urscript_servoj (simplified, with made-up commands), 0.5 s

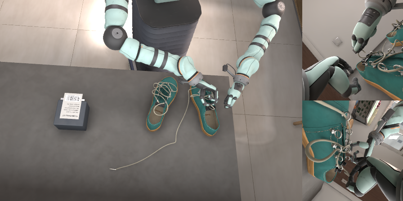R joints 77 35 -83 87 1 -39 29, 643 17 125, 94 -7 -34, 8 100 2, 0, tips 15 32 90, 16 43 91, 6 38 53. L joints 57 47 -62 84 15 -12 66, 640 95 80, 44 -41 -80, -69 43 -59, 7, tips 15 -25 90, 15 -54 92, 6 -37 62. Torso joints 250. Base. Camera 917 -356 1014, -36 14 -92, 23 97 6
right: servoj([1.3428, 0.6050, -1.4402, 1.5183, 0.0224, -0.6837, 0.5061])
right: rq_move(255)
right: set_thumb([0.015, 0.032, 0.090])
right: set_index([0.016, 0.043, 0.091])
right: set_middle([0.006, 0.038, 0.053])
left: servoj([1.0002, 0.8181, -1.0824, 1.4610, 0.2664, -0.2074, 1.1553])
left: rq_move(233)
left: set_thumb([0.015, -0.025, 0.090])
left: set_index([0.015, -0.054, 0.092])
left: set_middle([0.006, -0.037, 0.062])
set_torso([0.250])
set_base([0.000, 0.000, 0.0000])

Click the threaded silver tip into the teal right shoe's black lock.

right: servoj([1.2664, 0.5803, -1.3947, 1.5026, -0.1553, -0.7066, 0.5214])
right: rq_move(254)
right: set_thumb([0.015, 0.036, 0.088])
right: set_index([0.017, 0.039, 0.089])
left: set_thumb([0.015, -0.026, 0.090])
left: set_middle([0.005, -0.036, 0.062])
set_base([0.000, 0.000, 0.0001])
